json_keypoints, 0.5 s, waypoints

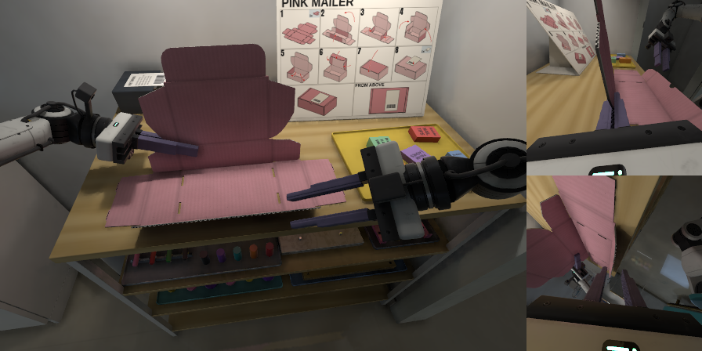R 370 -99 78, 24 82 -51, -91 1 -42, 34. L 573 86 54, -8 -95 -30, -98 1 21, 3. Head -8 48. Camera 148 -10 422, 66 -9 -74, -14 -99 0
{"right": {"points": [340.6, -197.7, 139.3, 394.4, -99.3, 88.9, 345.5, -98.7, 66.5]}, "left": {"points": [582.6, 200.6, 89.8, 562.2, 86.6, 56.3, 584.5, 86.3, 51.5]}, "head": [-0.139, 0.840]}

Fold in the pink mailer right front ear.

{"right": {"points": [349.5, -237.1, 106.2, 384.5, -142.6, 40.2, 365.6, -142.5, 33.5]}, "left": {"points": [582.1, 200.8, 88.1, 563.5, 86.8, 54.1, 583.1, 86.6, 50.0]}, "head": [-0.139, 0.839]}
